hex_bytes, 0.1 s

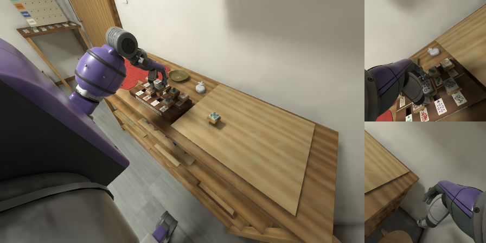R 571 278 15, 0 100 0, 52 0 86, 46, tips 15 16 124, 23 77 125, 6 77 125, -10 40 66. L -107 326 481, -2 100 -3, -62 -4 -78, 37, tips 15 -20 124, 25 -72 126, 7 -72 125, -10 -42 56. Base. Head 41 50. Camera 1230, 0 77 64, 100 0 0

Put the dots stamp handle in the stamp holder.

8008008008008008008348008008008008008008008008008008008008057FA818800800800C4B800800800800800800800800800800800800800800800800800
